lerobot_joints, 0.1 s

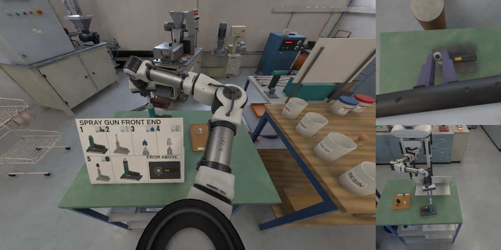R joints 23 104 -84 93 76 -77 58, 844 253 228, 54 14 -83, 25 -97 0, 14. Torso joints 658. Base. Camera 251 3 593, 71 3 -71, 4 -100 0
{"j1.pos": 23.3, "j2.pos": 104.2, "j3.pos": -83.8, "j4.pos": 92.5, "j5.pos": 76.1, "j6.pos": -76.6, "j7.pos": 58.4, "grip.pos": 13, "t1.pos": 658.5, "forward.pos": 0.0, "left.pos": 0.0, "turn_left.pos": 0.0}

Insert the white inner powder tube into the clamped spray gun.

{"j1.pos": 23.3, "j2.pos": 103.7, "j3.pos": -84.1, "j4.pos": 92.9, "j5.pos": 75.5, "j6.pos": -76.3, "j7.pos": 58.7, "grip.pos": 0, "t1.pos": 658.5, "forward.pos": 0.0, "left.pos": 0.0, "turn_left.pos": 0.0}
